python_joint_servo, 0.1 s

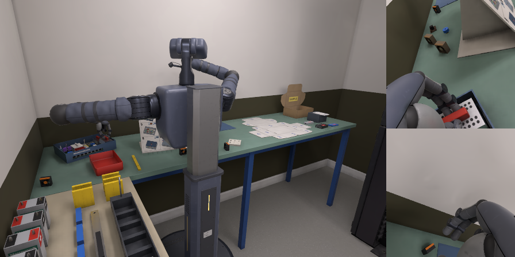R joints 111 46 -82 106 74 -99 73, 545 -210 329, 0 0 -100, 95 -30 0, 29, tips 15 25 124, 24 69 125, 7 69 125, -10 40 66, -21 39 60. L joints 78 69 -86 86 125 -71 -60, 489 336 78, -18 -8 -98, -32 95 -2, 7, tips 15 -36 124, 23 -58 125, 7 -57 125, -10 -42 56, -22 -42 51. Torso joints 692. Base. Camera -887 467 547, 84 -45 -31, -47 -88 1
right.servo_j([1.934, 0.807, -1.423, 1.847, 1.295, -1.732, 1.267])
right.gripper.move(0.029)
right.move_thumb(0.015, 0.025, 0.124)
right.move_index(0.024, 0.069, 0.125)
right.move_middle(0.007, 0.069, 0.125)
right.move_ring(-0.010, 0.040, 0.066)
right.move_little(-0.021, 0.039, 0.060)
left.servo_j([1.358, 1.207, -1.495, 1.505, 2.179, -1.230, -1.045])
left.gripper.move(0.007)
left.move_thumb(0.015, -0.036, 0.124)
left.move_index(0.023, -0.058, 0.125)
left.move_middle(0.007, -0.057, 0.125)
left.move_ring(-0.010, -0.042, 0.056)
left.move_little(-0.022, -0.042, 0.051)
torso.move(0.692)
base.move(0.000, 0.000, 0.000)

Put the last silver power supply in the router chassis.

right.move_thumb(0.016, 0.025, 0.124)
right.move_ring(-0.010, 0.041, 0.066)
left.servo_j([1.359, 1.203, -1.498, 1.504, 2.167, -1.232, -1.037])
left.gripper.move(0.000)
left.move_thumb(0.017, -0.058, 0.115)
left.move_index(0.022, -0.048, 0.121)
left.move_middle(0.005, -0.047, 0.120)
left.move_ring(-0.011, -0.042, 0.057)
left.move_little(-0.021, -0.042, 0.051)
